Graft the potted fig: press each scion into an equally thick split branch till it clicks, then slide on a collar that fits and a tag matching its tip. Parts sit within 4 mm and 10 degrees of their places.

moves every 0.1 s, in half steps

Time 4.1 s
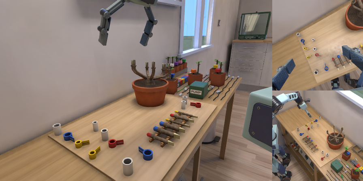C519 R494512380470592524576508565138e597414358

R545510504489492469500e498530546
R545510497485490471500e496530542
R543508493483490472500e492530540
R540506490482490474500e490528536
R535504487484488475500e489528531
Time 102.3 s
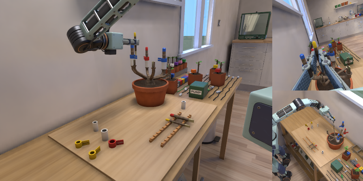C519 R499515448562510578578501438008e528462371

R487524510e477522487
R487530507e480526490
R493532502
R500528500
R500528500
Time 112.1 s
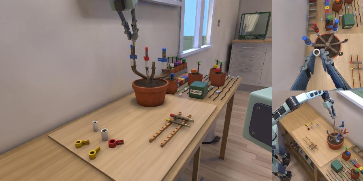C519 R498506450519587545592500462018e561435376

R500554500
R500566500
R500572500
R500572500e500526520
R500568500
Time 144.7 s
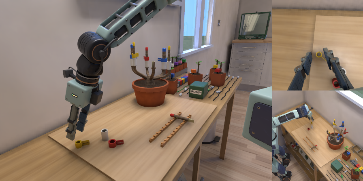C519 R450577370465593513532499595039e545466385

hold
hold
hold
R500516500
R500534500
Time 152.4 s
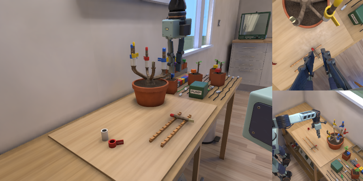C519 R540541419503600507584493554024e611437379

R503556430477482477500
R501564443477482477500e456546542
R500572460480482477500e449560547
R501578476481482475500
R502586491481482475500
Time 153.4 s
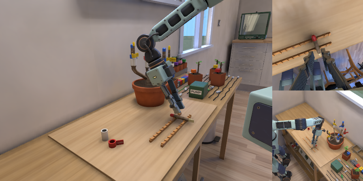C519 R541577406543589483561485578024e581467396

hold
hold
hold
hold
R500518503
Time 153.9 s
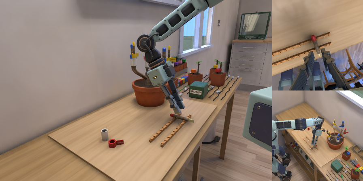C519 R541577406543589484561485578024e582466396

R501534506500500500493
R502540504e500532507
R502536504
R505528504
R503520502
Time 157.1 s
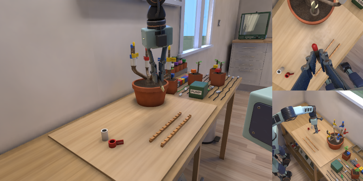C519 R521545411504598519597491522012e592432379

R499470522524524505500e489468474
R497470523524524505500e485470473
R497472523525524504500
R497470523524526501500
R497472523524526501500
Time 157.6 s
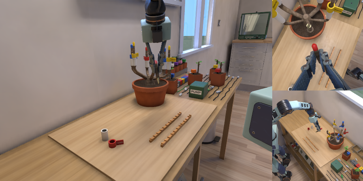C519 R521537417507592539600493497012e587424372

R497472523526524499500
R500472523524524498500
R499470522524526498500
R499470522525526497500
R499470522525526494500
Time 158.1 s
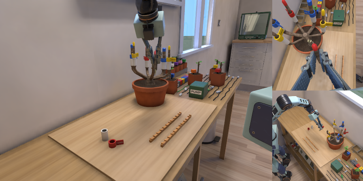C519 R520530423517582554597496475012e576421368

R499472522523526493500
R497472523523526493500
R497472523524526491500
R499470522524526491500
R500470520523526490500e452530511
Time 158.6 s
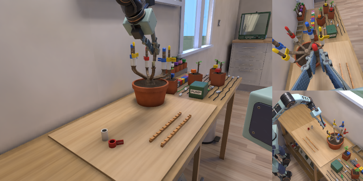C519 R520521429539565565586498449012e563426369

R500470523523526487500
R500472523521526486500
R497472520521524486500
R499476514517520488500
R499484512513516490500
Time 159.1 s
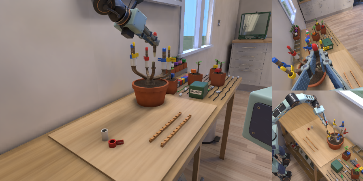C519 R520513435561548563572500430012e550435371

R501490506
hold
hold
hold
R494516508
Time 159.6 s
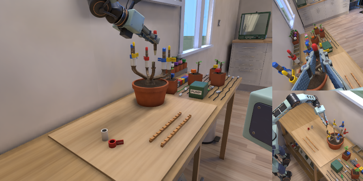C519 R520512435564544562569500428012e548437371

R487530513
R490536510
R496532505
R500530500
R500530500
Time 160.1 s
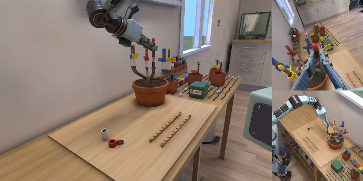C519 R518519437565544562569500428012e544443373

R500530500
R500530500
R500528500
R500532500
R500534500
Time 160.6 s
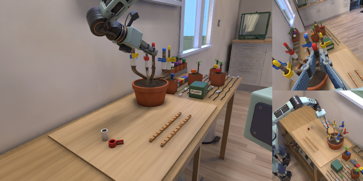C519 R518524437565542563569502428012e542446374

hold
hold
hold
R500512500
R500496500
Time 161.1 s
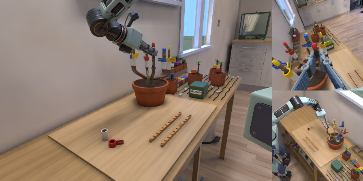C519 R518525437565543563569501428012e542446374

R500492500
hold
hold
R501492498501502498515
Re502504504
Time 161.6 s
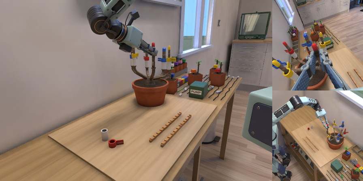C519 R518524437565544562569501428015e543445374

hold
hold
hold
R498502499
hold
hold
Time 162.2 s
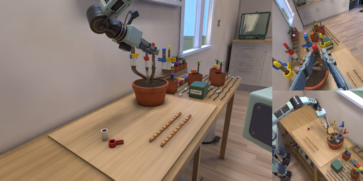C519 R518524437565544562569501427027e544445374

hold
R480488480499496502513
R460480460498492503500
R453496446494484505500
R454524445488478509500
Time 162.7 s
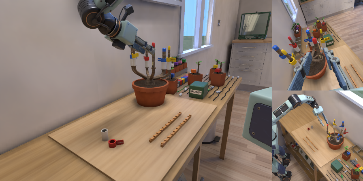C519 R510523428558548566575500434040e543442371

R455544443487474510500
R454556442486472512500
R453562439484470511500
R455562440483470509500e504504505
R455562440481470508500
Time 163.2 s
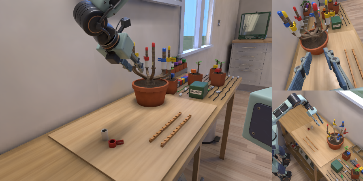C519 R499536414536560571589501454040e543440370

R457562442481470508500
R453562439481468508500
R453562439481470505500
R455562440479470504500
R455562440480468503500
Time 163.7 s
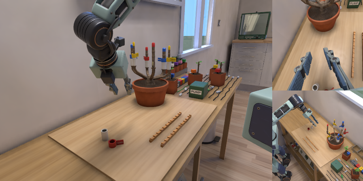C519 R486553398513574566598500481040e541444371

R455560440480468503500e492528514
R453562439480470503500e489536517
R455560440482470501500
R457558442480470500500
R463550449483474499500
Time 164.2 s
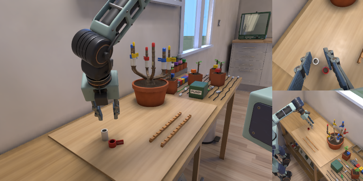C519 R473571380494585552599500512040e537453374

R472538464488480499500
R487520480493490500500
hold
hold
hold
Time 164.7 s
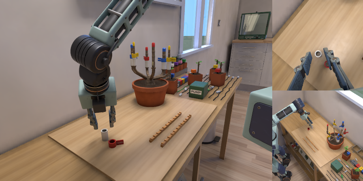C519 R471575376491587548598500519040e535456374

R500518500
R500534500
R497542500
R497536500
R500528500
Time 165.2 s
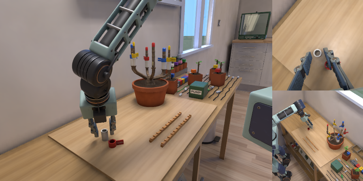C519 R470583376491587548598500519040e532461375

R501520498
R500512500
R500504500
hold
R500498500500500500480
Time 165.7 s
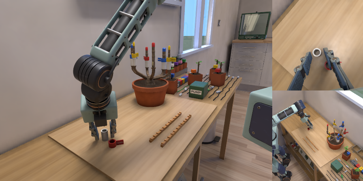C519 R470585376491587548598500519040e531463375

hold
hold
hold
hold
hold
R507468508500500500497
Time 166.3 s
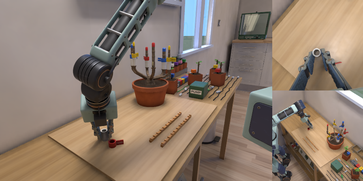C519 R471585376491587548598500519023e531463375

R517434518500500500497e538450509
R531418531500502500497
R543420543500504500500
R550420550500504500500
R552420554500504500500
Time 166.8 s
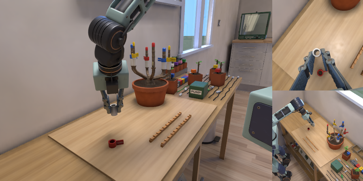C519 R481563387491587548599501516023e546446377

R553420556500504500500e580438498
R552422554501504498500e579442492
R552420554501504498500e575442484
R550420553500506500500e574444479
R552420554498506499500e573448473
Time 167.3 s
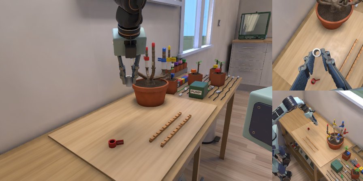C519 R493543400493587549599501513023e568429374

R553420556e570454471
R553420556501504498500e567458468
R553420556501506498500e564462466
R552420554e560468465
R552420554500504500500e555472464
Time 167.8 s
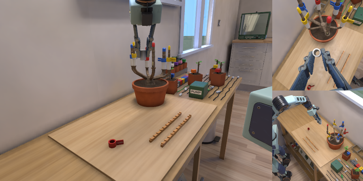C519 R509519416496587548600500509023e587418365

R553420556500506500500e551476466
R550424553e545484471
R542436544501504498500e534488478
R533452533e524492485
R517474518
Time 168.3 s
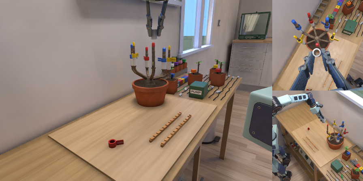C519 R521502428497587548600500506023e598414358

hold
hold
hold
R500506523
R497512543
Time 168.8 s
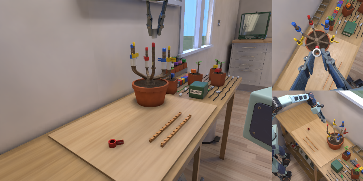C519 R521502431498587549600499506023e598415359

R497516543
R498518529
R499520514
R501526506
R500540500
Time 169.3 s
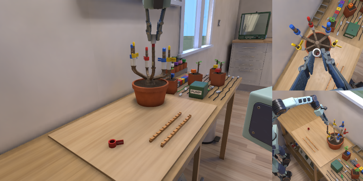C519 R520509437498587549600499506023e596419365

R498556499
R498566499e495522526
R500570500
R501572498
R500568500
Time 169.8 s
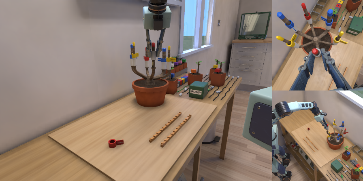C519 R520525437498587549600499506023e594424372

R500554500
R500538500500500500514
R501518498
hold
hold
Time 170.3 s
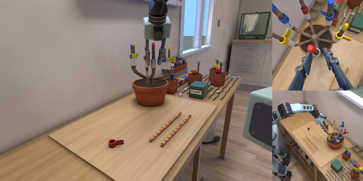C519 R520534437498587549600499506037e592428375

hold
hold
R495478484499498502500
R490460467499494502506
R482470454500486500500e510478477
R472496444498480499500
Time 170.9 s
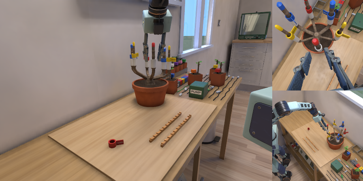C519 R518528430495587548599500511043e593424371

R462524438496474499500
R455540430496470499500
R450550427496468499500
R451552425496466499500e480522523
R452552428496466499500e479528527
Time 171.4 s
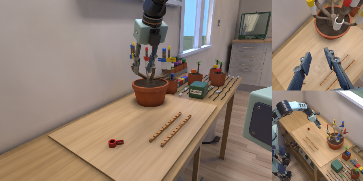C519 R506538412483589543593499538043e589426373

R453554429496468499500e471530528
R453558429496468499500e465532529
R455560430497468498500e461536528
R455560430497468498500e458542528
R455560430495468496500e455546529
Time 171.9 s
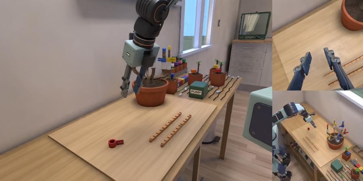C519 R494554393474591533577499564043e579435381

R457562432497470498500
R457564434497470498500
R457562434497470498500
R459560436497470498500
R467552447498476499500
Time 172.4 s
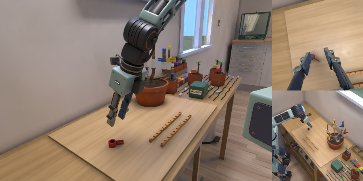C519 R483570377469592524558499581043e564449386

R475538461498482499500
R487520477
R496506492499496502500
hold
hold
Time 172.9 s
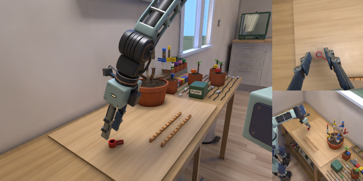C519 R478577370467592519549499587043e559453387

R500516500
R500534500e493534512
R500542500e492540514
R500536500e493532510
R500528500e492526507
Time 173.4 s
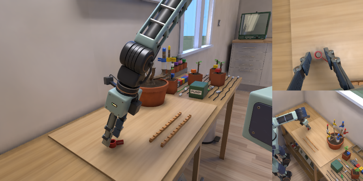C519 R478584369467592519549500587043e558460389

R501520498e496518505
R502510501e499508502
Re500502500
R500500500
R500500500500500500480
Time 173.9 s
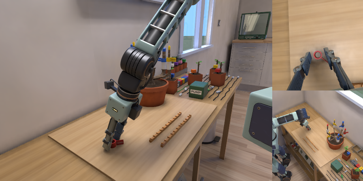C519 R479587369467592519549500587043e557463390

hold
hold
hold
hold
R500500500500500500497
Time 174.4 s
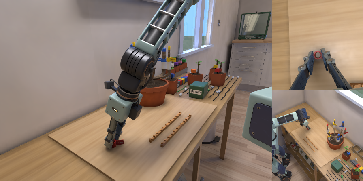C519 R479587369467592519549500587024e557463390

hold
hold
R505470506500504500500
R512440517500508500500
R523424533500514500500e541434486
R530426546500518500500e551436486
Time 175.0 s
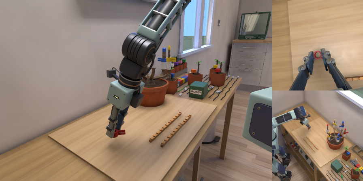C519 R481576373468592521554500584024e562453388

R536428555500522500500e553436483
R539428558500524500500e554438478
R539430558498524499500e555440474
R539428560498524499500e553444470
R539428560501524498500e551448469
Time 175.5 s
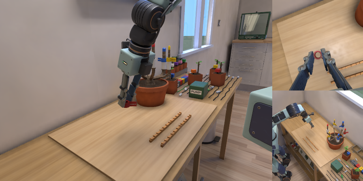C519 R492557389473592527571500571024e578436382

R541428559501524498500e550454468
R539428558500526500500e547460468
R539428560500526500500e544464468
R539428560500524500500e540468470
R539428560501524498500e536474472
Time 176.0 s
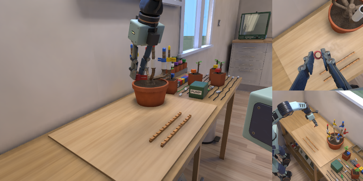C519 R503537404480593532585500553024e591426373

R541428562501524498500
R541430559500524500500
R541428559502526501500
R539428560503526500500
R539428560501524498500
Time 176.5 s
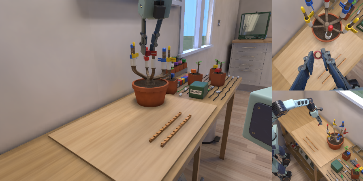C519 R513519419487592536594500534024e599420366

R538432556500524500500e513494490
R532444547500520500500
R525456537501514498500
R513476520501508498500
hold
